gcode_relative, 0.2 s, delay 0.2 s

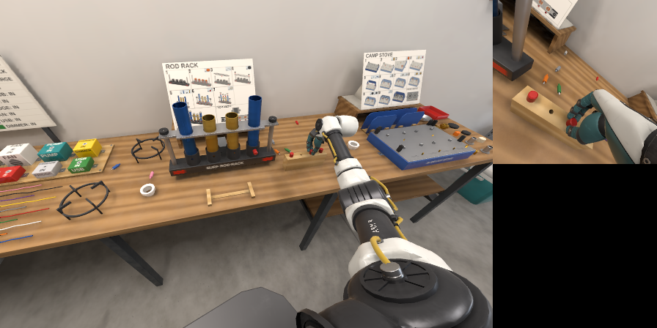R 528 -635 93, 0 0 -100, 97 -25 0, 12, tips 15 33 125, 24 58 126, 6 61 126, -10 40 66, -21 39 59. Base. Head -28 42. Camera 84 -45 649, 63 -35 -70, -47 -88 1

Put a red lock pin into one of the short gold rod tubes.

G91 G1 X0.2 Y0.1 Z7.4 A0.0 B0.0 C0.0 S0.0
M100 (thumb) 0.0 2.5 -0.5
M100 (index) -0.3 -2.6 -0.8
M100 (middle) -0.3 -1.6 -0.8
M100 (ring) 0.0 0.0 -1.0
